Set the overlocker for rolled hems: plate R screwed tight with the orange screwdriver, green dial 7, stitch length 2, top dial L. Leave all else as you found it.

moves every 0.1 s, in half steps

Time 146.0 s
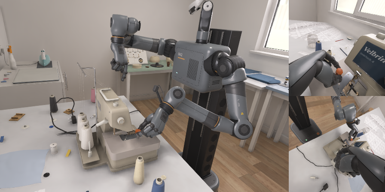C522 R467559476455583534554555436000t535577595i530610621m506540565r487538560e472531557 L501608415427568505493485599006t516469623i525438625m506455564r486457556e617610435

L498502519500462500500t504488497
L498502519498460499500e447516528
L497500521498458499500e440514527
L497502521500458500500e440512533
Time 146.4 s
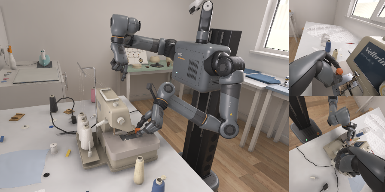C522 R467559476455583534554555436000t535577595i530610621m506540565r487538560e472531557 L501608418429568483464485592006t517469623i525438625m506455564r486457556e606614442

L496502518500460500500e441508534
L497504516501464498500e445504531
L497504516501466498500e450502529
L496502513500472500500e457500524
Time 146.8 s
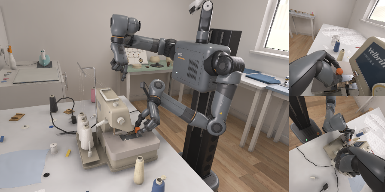C522 R467559476455583534554555436000t535577595i530610621m506540565r487538560e472531557 L500609421435569467443485581006t517469623i525438625m506455564r486457556e594615449

L497502510500478500500
L500508504500486500500
L500512500
hold
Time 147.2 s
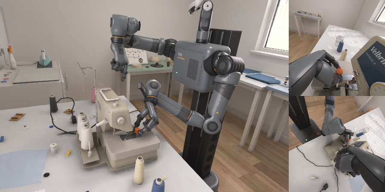C522 R467559476455583534554555436000t535577595i530610621m506540565r487538560e472531557 L500610421439568459434485574006t517469623i525438625m506455564r486457556e590615452

L500504500
hold
hold
hold
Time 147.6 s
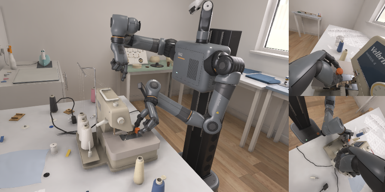C522 R467559476455583534554555436000t535577595i530610621m506540565r487538560e472531557 L500610422439568459434485574006t517469623i525438625m506455564r486457556e591615452

L500504500
L500506500501504498500
L501506498501516498500
L501506494503528499500
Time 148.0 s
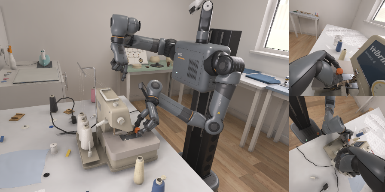C522 R467559476455583534554555436000t535577595i530610621m506540565r487538560e472531557 L500610422437569464440485578007t518469623i525438625m506455564r486457556e592615451

L503506493502534501500
L503506495500536500500
L503506495501538498500e552494465
L501506494501538498500
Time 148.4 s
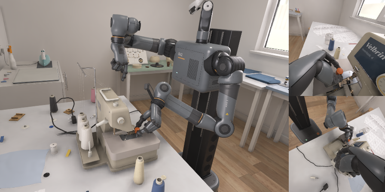C522 R467559476455583534554555436000t535577595i530610621m506540565r487538560e472531557 L500610421429569482462485591007t518469623i525438625m506455564r486457556e602615445

L501506494501536498500
L501506494500536500500t500488496
L501506494500538500500
L501506494501538498500e548480465
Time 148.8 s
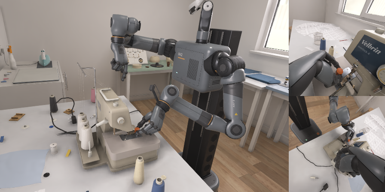C522 R467559476455583534554555436000t535577595i530610621m506540565r487538560e472531557 L500610421427568501487485598006t517469623i525438625m506455564r486457556e612612440

L501506494501536498500
L501506494501536498500
L499506493500536500500
L499506493500536500500e538472463
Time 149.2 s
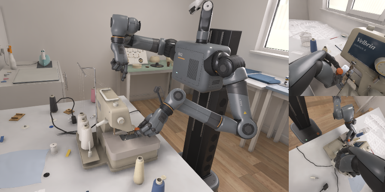C522 R467559476455583534554555436000t535577595i530610621m506540565r487538560e472531557 L500610420430568519512485598007t517469623i525438625m506455564r486457556e621608433

L499506493501538498500
L499504493501534498500
L500500496500522500500
L500496500500506500500
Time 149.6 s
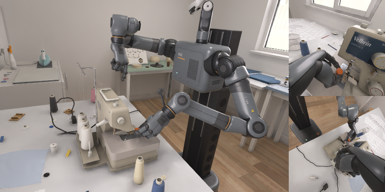C522 R467559476455583534554555436000t535577595i530610621m506540565r487538560e472531557 L500610419435569532531485594006t516469623i525438625m506455564r486457556e626602426

L500494504500488500500
L501494507500474500500
L501496507500466500500
L502498505500464500500e469522527
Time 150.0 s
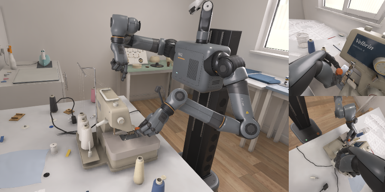C522 R467559476455583534554555436000t535577595i530610621m506540565r487538560e472531557 L501609420431569521515485598006t516469623i525438625m506455564r486457556e622606431

L502500505498464499500
L501502507498466499500
L499500506500466500500
L499500506500466500500t504488497
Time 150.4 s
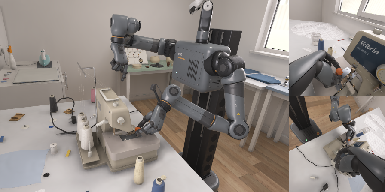C522 R467559476455583534554555436000t535577595i530610621m506540565r487538560e472531557 L501609420427569500486485598006t516469623i525438625m506455564r486457556e614611437

L499500506500466500500
L499500506500464500500e451514523
L497500505500464500500
L497500505500466500500
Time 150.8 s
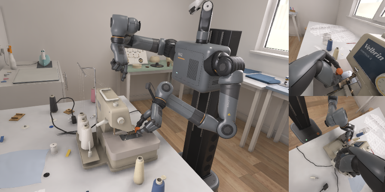C522 R467559476455583534554555436000t535577595i530610621m506540565r487538560e472531557 L500609421430568481461485591006t516469623i525438625m506455564r486457556e604614442

L497500507500466500500e451508541
L497500505500464500500e450506545
L497502505501466498500e451504547
L497504505499468497500
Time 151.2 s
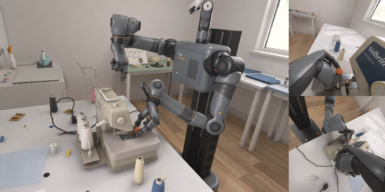C522 R467559476455583534554555436000t535577595i530610621m506540565r487538560e472531557 L500609421437569464439485578006t516469623i525438625m506455564r486457556e594615451

L498508504498480499500
L500510500500496500500
L504508497502514501500
L504506495502528501500
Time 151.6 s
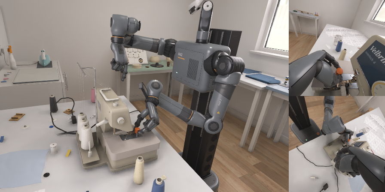C522 R467559476455583534554555436000t535577595i530610621m506540565r487538560e472531557 L500610421436568464440485578006t517469623i525438625m506455564r486457556e592615453

L503506495500534500500
L501506494501536498500
L501506494501538498500
L503506495501538498500
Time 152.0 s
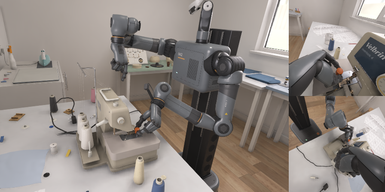C522 R467559476455583534554555436000t535577595i530610621m506540565r487538560e472531557 L500610421429568482462485591007t518469623i525438625m506455564r486457556e602615449

L503506495500536500500e551490467
L501506494500536500500
L501506494501538498500
L501506494501538498500
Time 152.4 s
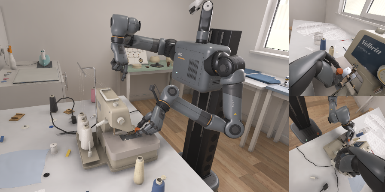C522 R467559476455583534554555436000t535577595i530610621m506540565r487538560e472531557 L501610420427569501487485598007t518469623i525438625m506455564r486457556e612613442

L501506494501536498500
L499506493500536500500e542478465
L498506495500538500500
L500506496501536498500
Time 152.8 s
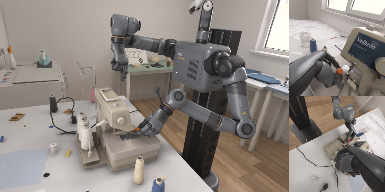C522 R467559476455583534554555436000t535577595i530610621m506540565r487538560e472531557 L500610420429568517510485598007t518470623i525438625m506455564r486457556e620609435

L498506495501536498500
L498504495500534500500
L500500496500522500500t500488497
L501494498500506500500
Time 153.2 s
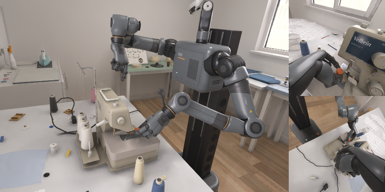C522 R467559476455583534554555436000t535577595i530610621m506540565r487538560e472531557 L500610419435569532531485594007t517470623i525438625m506455564r486457556e625605430

L501494503500488500500e491506505
L501494507500476500500
L501496507500482500500
hold
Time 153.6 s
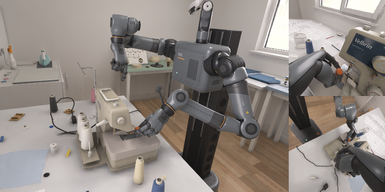C522 R467559476455583534554555436000t535577595i530610621m506540565r487538560e472531557 L500609420431569524519485597006t516469623i525438625m506455564r486457556e623607432

hold
hold
L500500500500486500500
L500500504500470500500
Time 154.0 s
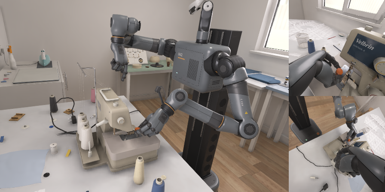C522 R467559476455583534554555436000t535577595i530610621m506540565r487538560e472531557 L501609420430569519512485598006t516469623i525438625m506455564r486457556e622608433

L500500509500464500500
L501500507500464500500
L500500504500464500500e461516526
L499500506498466499500
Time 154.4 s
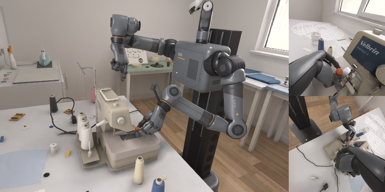C522 R467559476455583534554555436000t535577595i530610621m506540565r487538560e472531557 L501609420427568500486485598006t516469623i525438625m506455564r486457556e614612440

L499500506498466499500t504488497
L499498506500466500500
L499500506500464500500
L497500505500464500500e449506522
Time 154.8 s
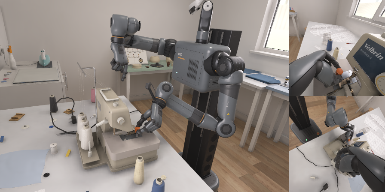C522 R467559476455583534554555436000t535577595i530610621m506540565r487538560e472531557 L501609421430569481461485591006t517469623i525438625m506455564r486457556e604615446

L497500505500464500500
L497500505500466500500
L497502505500466500500
L497504505501468498500
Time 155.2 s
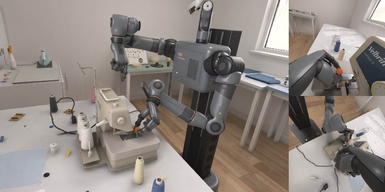C522 R467559476455583534554555436000t535577595i530610621m506540565r487538560e472531557 L500609421437568464439485578006t517469623i525438625m506455564r486457556e594615451

L498508504501480498500
L499510502
L504508497500512500500
L504506495500528500500e543502474
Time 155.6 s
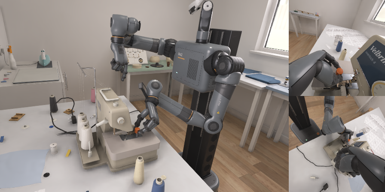C522 R467559476455583534554555436000t535577595i530610621m506540565r487538560e472531557 L500610422437568464439485578007t518469623i525438625m506455564r486457556e592615453

L503506493500536500500
L502506492501538498500
L501506494501538498500
L501506494501536498500
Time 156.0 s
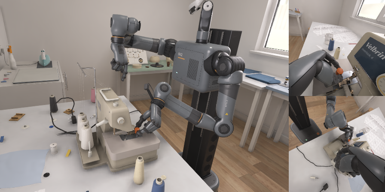C522 R467559476455583534554555436000t535577595i530610621m506540565r487538560e472531557 L500610421429568481462485591007t518469623i525438625m506455564r486457556e602615447

L503506495501536498500e551490467
L501506494500538500500
L501506494500538500500
L501506494501536498500
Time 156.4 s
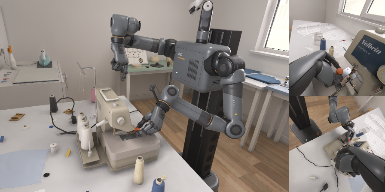C522 R467559476455583534554555436000t535577595i530610621m506540565r487538560e472531557 L501610420427568500486486598007t518470623i525438625m506455564r486457556e612613441

L501506494501536498500
L501506494501538498500e543476465
L498506495500538500500t500488496
L498506495502538501500
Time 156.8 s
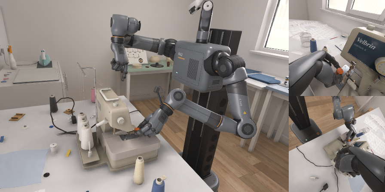C522 R467559476455583534554555436000t535577595i530610621m506540565r487538560e472531557 L500610420429569517509486599007t518470623i525438625m506455564r486457556e621608434

L500506496501536498500
L500504496501534498500
L499500497500522500500e517478470
L500494500500508500500
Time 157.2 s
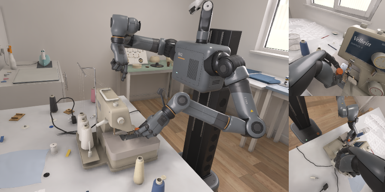C522 R467559476455583534554555436000t535577595i530610621m506540565r487538560e472531557 L500610419435569532531485594006t517469623i525438625m506455564r486457556e625603428

L501494503500488500500
L502494505500472500500
L501496507500466500500
L501498507500466500500
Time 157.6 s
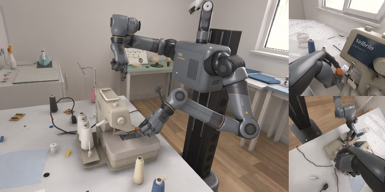C522 R467559476455583534554555436000t535577595i530610621m506540565r487538560e472531557 L501609420430569519512485598006t516469623i525438625m506455564r486457556e622607432

L501500507500466500500
L501502507500464500500
L499500506498464499500
L499500506498466499500e456514521
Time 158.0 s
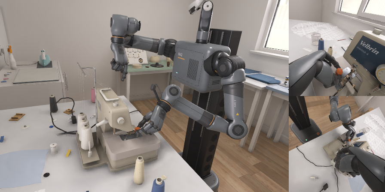C522 R467559476455583534554555436000t535577595i530610621m506540565r487538560e472531557 L501609420427569500486485598006t516469623i525438625m506455564r486457556e614612439

L499500506500466500500
L499500506500466500500
L497500505500466500500
L497500505500464500500t504488497
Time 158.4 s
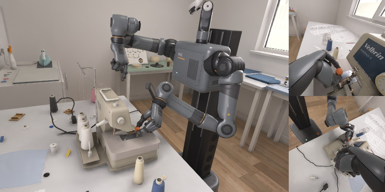C522 R467559476455583534554555436000t535577595i530610621m506540565r487538560e472531557 L500609421430568481461485591006t516469623i525438625m506455564r486457556e604614444

L497500505500464500500
L497500505500466500500e450502520
L497502505500466500500
L497504505501468498500
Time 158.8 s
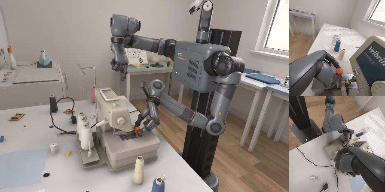C522 R467559476455583534554555436000t535577595i530610621m506540565r487538560e472531557 L500610421437568464439485578006t517469623i525438625m506455564r486457556e594615450

L498506504501480498500
L500508500500494500500
L502508496500512500500
L504506495500528500500
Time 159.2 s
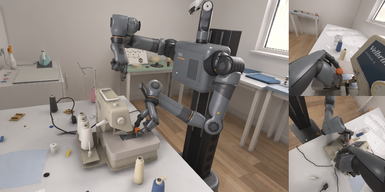C522 R467559476455583534554555436000t535577595i530610621m506540565r487538560e472531557 L500610422437569464439485578006t517469623i525438625m506455564r486457556e592615451

L503506493500536500500
L503506495501538498500e554496466
L503504495501536498500
L501504494500534500500
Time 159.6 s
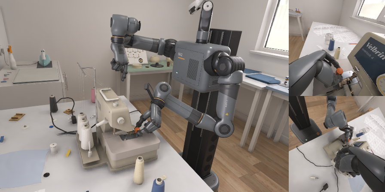C522 R467559476455583534554555436000t535577595i530610621m506540565r487538560e472531557 L501610421430569479458485590007t518469623i525438625m506455564r486457556e602615445

L500506496500522500500
L501504498501510498500
L500504500
hold
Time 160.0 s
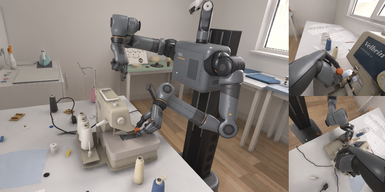C522 R467559476455583534554555436000t535577595i530610621m506540565r487538560e472531557 L500610421429569486467485593007t518469623i525438625m506455564r486457556e606614443

L500506500500504500500
L501506498500516500500
L500506496500528500500
L501504494501534498500t500488497e544484468
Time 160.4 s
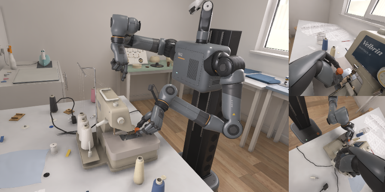C522 R467559476455583534554555436000t535577595i530610621m506540565r487538560e472531557 L500610421427568495480485597007t518469623i525438625m506455564r486457556e610613441

L501506494501536498500
L501506494500538500500
L500506496500538500500
L500506496501536498500
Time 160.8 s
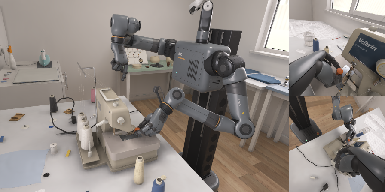C522 R467559476455583534554555436000t535577595i530610621m506540565r487538560e472531557 L500610420428568515506485599007t517469623i525438625m506455564r486457556e619609435

L499506493501536498500e533472463
L499506493501536498500
L498504495500534500500
L499500497500522500500
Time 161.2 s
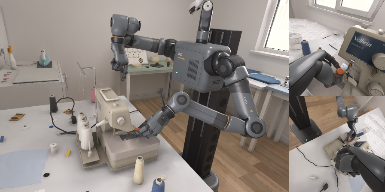C522 R467559476455583534554555436000t535577595i530610621m506540565r487538560e472531557 L500610419434568531529485594007t517469623i525438625m506455564r486457556e625603428

L500496500
L501494503500488500500
L502494505500472500500e479520521
L503496508500466500500
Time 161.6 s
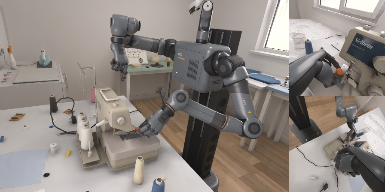C522 R467559476455583534554555436000t535577595i530610621m506540565r487538560e472531557 L501609420431569523518485597006t515469623i525438625m506455564r486457556e624605429

L501498507498466499500
L499500506498466499500t504488497
L499500506500464500500
L499500506500464500500
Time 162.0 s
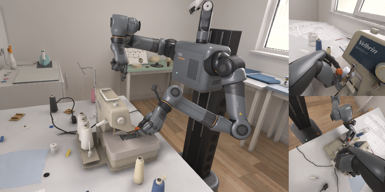C522 R467559476455583534554555436000t535577595i530610621m506540565r487538560e472531557 L501609420427569505492485599006t516469623i525438625m506455564r486457556e616610436

L501500507500466500500
L499500506500466500500e458512522
L499500506500464500500
L497500505500466500500
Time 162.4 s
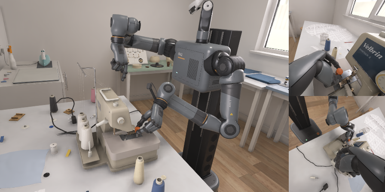C522 R467559476455583534554555436000t535577595i530610621m506540565r487538560e472531557 L501609421429568486467485593006t516469623i525438625m506455564r486457556e607613441

L497500505500466500500
L499500506500466500500
L499500506500464500500e449508542
L497502505501464498500e449506551
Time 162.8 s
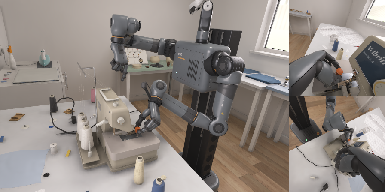C522 R467559476455583534554555436000t535577595i530610621m506540565r487538560e472531557 L500609421435568468444485581006t516469623i525438625m506455564r486457556e597615449

L496504505501468498500
L498508504498480499500
L500510500498496499500
L502508496500514500500
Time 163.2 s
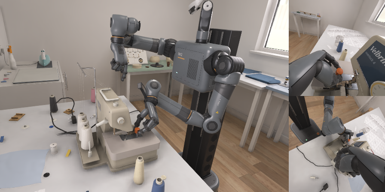C522 R467559476455583534554555436000t535577595i530610621m506540565r487538560e472531557 L500610421439568461436485575006t517469623i525438625m506455564r486457556e591615454

L504506495502528501500
L503506495500534500500
L503506495501536498500
L501506494501538498500
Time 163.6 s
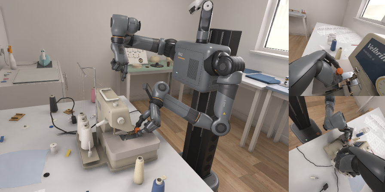C522 R467559476455583534554555436000t535577595i530610621m506540565r487538560e472531557 L500610421432568474452485587006t518469623i525438625m506455564r486457556e600615450

L501506494501538498500
L501506494501536498500
L503506495502536501500e550488466
L500506496502538501500
